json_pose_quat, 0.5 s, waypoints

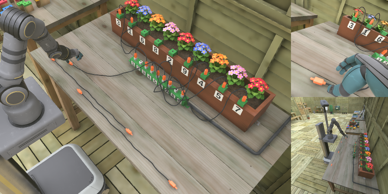R 397 196 58, -3 36 -93, 99 -8 -7, 39, tips 12 13 105, 18 65 105, 3 65 106. Base. Camera 22 -801 1035, 40 45 -79, 75 -66 0
{"arm": {"position": [0.397, 0.196, 0.058], "rotation": [0.148, -0.727, -0.661, -0.112], "gripper": 0.039, "thumb": [0.012, 0.013, 0.105], "index": [0.018, 0.065, 0.105], "middle": [0.003, 0.065, 0.106]}, "base": [0.000, 0.000, 0.000]}

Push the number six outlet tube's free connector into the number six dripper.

{"arm": {"position": [0.392, 0.205, 0.042], "rotation": [0.114, -0.691, -0.705, -0.108], "thumb": [0.013, 0.013, 0.105], "index": [0.018, 0.066, 0.105], "middle": [0.003, 0.066, 0.105]}}
